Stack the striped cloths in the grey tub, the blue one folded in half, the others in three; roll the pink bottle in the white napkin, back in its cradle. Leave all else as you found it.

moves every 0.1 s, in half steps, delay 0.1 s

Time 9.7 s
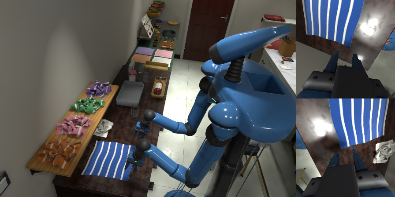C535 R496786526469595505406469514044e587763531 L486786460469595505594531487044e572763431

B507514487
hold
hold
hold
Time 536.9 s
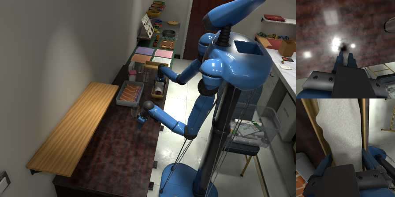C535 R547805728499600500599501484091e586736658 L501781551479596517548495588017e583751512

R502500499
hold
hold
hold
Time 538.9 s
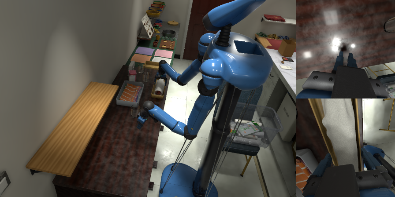C535 R549793728499600500599501484094e587737657 L501781551479596517548495588017e583751512

R500454500
R500474500
hold
hold
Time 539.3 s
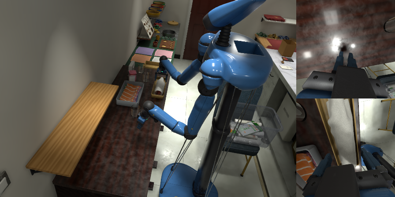C535 R549783728499600500599501484094e587736658 L501781551479596517548495588017e583751512

hold
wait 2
R498500501
hold
hold
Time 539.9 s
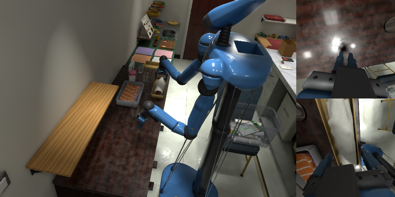C535 R548783728499600500599501484094e587736658 L501781551479596517548495588017e583751512

hold
R494494479502498503500 L500500500500500500509
R488488456507496505500 L500500500500500500519
R484488438509496508500
R482486430509496511500 L500498497500500500528
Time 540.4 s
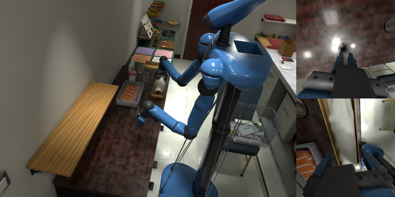C535 R547782723497600502599503485094e588739654 L501781551479596517548495588017e583751512

R479482422510494512500
R477482416511494514500 L500498500500500500520
R476482412511494514500
R474482410511494514500 L501500502500500500509
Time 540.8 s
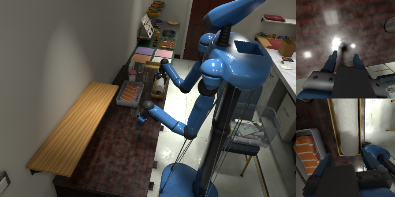C535 R543779706487599510599514490094e593746639 L501781551479596517548495588056e583751512

R474480410512494516500
R476480412512492516500 L500500500500500500510
R478482415511492514500
R478484421510494512500 L500498500500500500510
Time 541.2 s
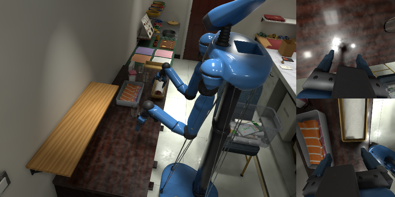C535 R537774687476595519597525497094e602751623 L501781551479596517548495588075e583751512

R479486429509496511500
R483488437509496511500 L501498502500500500509
R486490447506496511500
R490492462503496507500 L500500500
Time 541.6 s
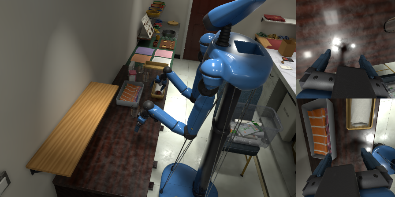C535 R533771670467591525594534503094e612751614 L501781551479596517548495588094e583751512

R495494481
R498498494
R500500500500500500500
hold
